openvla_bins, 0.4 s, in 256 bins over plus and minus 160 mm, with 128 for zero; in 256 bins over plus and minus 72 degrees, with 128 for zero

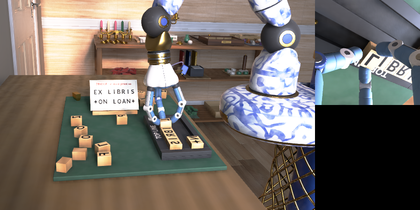R 17 35 905, 8 96 27, 24 24 -94, 24, tips 0 -16 143, 21 9 145, -20 7 145. Base. Camera 377, 5 -95 -32

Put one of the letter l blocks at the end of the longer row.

127 132 129 126 125 136 17 128 128 128 128 128 128 128 128 128 128 128 128
